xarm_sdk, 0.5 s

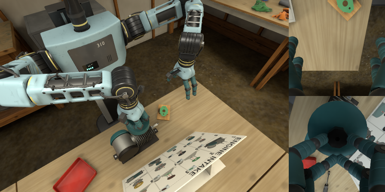R 455 -12 231, 0 0 -100, 86 52 0, 23, tips 19 -19 130, 19 21 131, -19 5 126, -19 -5 126. L 411 264 215, -1 0 -100, -100 1 1, 112, tips 19 66 131, 19 -66 131, -19 -66 131, -19 66 131. Base. Camera 706 -87 723, -54 28 -79, 54 84 -7
right.set_servo_cartesian([455.0, -11.6, 230.6, -180.0, 0.2, 121.2])
right.set_gripper_position(179)
right.move_thumb(18.6, -19.0, 129.8)
right.move_index(18.6, 20.7, 130.7)
right.move_middle(-18.6, 4.9, 126.2)
right.move_ring(-18.6, -5.2, 126.0)
left.set_servo_cartesian([410.5, 263.7, 215.1, 179.7, 0.2, -90.4])
left.set_gripper_position(850)
left.move_thumb(18.6, 66.1, 131.0)
left.move_index(18.6, -66.1, 131.0)
left.move_middle(-18.6, -66.1, 131.0)
left.move_ring(-18.6, 66.1, 131.0)
base.move(0.0, 0.0, 0.0)

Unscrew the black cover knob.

right.set_servo_cartesian([461.7, 10.7, 231.0, -179.9, -0.2, 195.0])
right.set_gripper_position(66)
right.move_thumb(18.4, -0.8, 122.9)
right.move_index(18.6, -9.9, 116.8)
right.move_middle(-18.6, -9.4, 118.4)
right.move_ring(-18.6, 9.2, 118.3)
left.set_servo_cartesian([410.0, 264.1, 215.1, 179.7, 0.2, -90.4])
